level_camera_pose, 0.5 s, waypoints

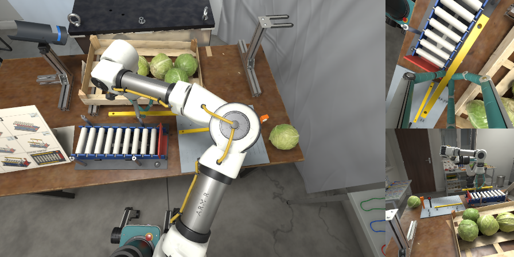R -184 683 383, 1 100 -3, -5 3 100, 10, tips 0 -16 199, 4 7 196, -5 7 197. Base. Camera 868, 3 91 41, 100 -3 0
R454671346501600497495503600010t500500500i500500500m500500500 B500500500

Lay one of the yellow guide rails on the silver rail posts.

R421674349501600496498504600000t500518493i488485493m513488493
